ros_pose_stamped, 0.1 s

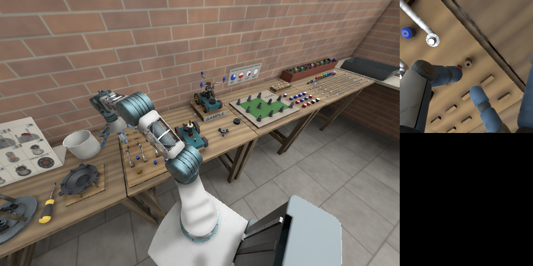R 672 -67 946, 0 0 -100, 91 -41 0, 22, tips 0 -21 157, 118 0 144, 0 20 157, -121 0 141. Base. Head -54 46. Camera -13 99 1560, 40 -56 -72, -81 -58 0
pose: {position: {x: 0.6719, y: -0.0672, z: 0.9461}, orientation: {x: 0.841, y: 0.541, z: 0.002, w: 0.000}}
gripper: {position: 0.0221}
thumb: {thumb_x: 0.0000, thumb_y: -0.0211, thumb_z: 0.1574}
index: {index_x: 0.1175, index_y: 0.0000, index_z: 0.1437}
middle: {middle_x: 0.0000, middle_y: 0.0200, middle_z: 0.1570}
ring: {ring_x: -0.1214, ring_y: 0.0000, ring_z: 0.1406}
base: {forward: 0.0000, left: 0.0000, turn_left: 0.000}
head: {pan: -0.946, tilt: 0.810}

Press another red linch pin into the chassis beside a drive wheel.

pose: {position: {x: 0.6537, y: -0.1038, z: 0.9700}, orientation: {x: 0.844, y: 0.535, z: 0.023, w: -0.016}}
gripper: {position: 0.0252}
thumb: {thumb_x: 0.0000, thumb_y: -0.0221, thumb_z: 0.1575}
index: {index_x: 0.1236, index_y: 0.0000, index_z: 0.1381}
middle: {middle_x: 0.0000, middle_y: 0.0217, middle_z: 0.1574}
ring: {ring_x: -0.1238, ring_y: 0.0000, ring_z: 0.1384}
